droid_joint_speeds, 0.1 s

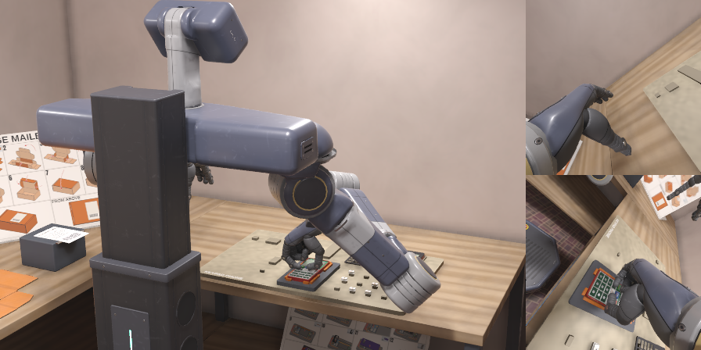R joints 48 46 -79 109 64 -84 -40, 395 -80 29, 10 -12 -99, 5 99 -12, 6, tips 18 32 106, 18 62 108, 7 44 73, -10 40 65, -22 39 58. L joints 7 25 8 128 9 -101 -9, 467 251 161, 26 0 -97, -97 0 -26, 96, tips 15 12 123, 21 -106 124, 4 -106 125, -13 -107 122, -28 -104 102. Torso joints 520. Base. Camera -1191 -782 760, 86 44 -28, 45 -89 -2

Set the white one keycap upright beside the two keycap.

[0.03, 0.10, 0.14, 0.05, 0.15, -0.12, 0.00, 0.95, 0.000, 0.000, 0.000, 0.000, 0.000, 0.000, 0.000, 0.000, 0.000, 0.000, 0.000, 0.000, 0.000, 0.000, 0.000, 0.00, 0.00, 0.00, 0.00, 0.00, 0.00, 0.00, 0.00, 0.000, 0.000, 0.000, 0.000, 0.000, 0.000, 0.000, 0.000, 0.000, 0.000, 0.000, 0.000, 0.000, 0.000, 0.000, 0.000, 0.000, 0.000, 0.00]
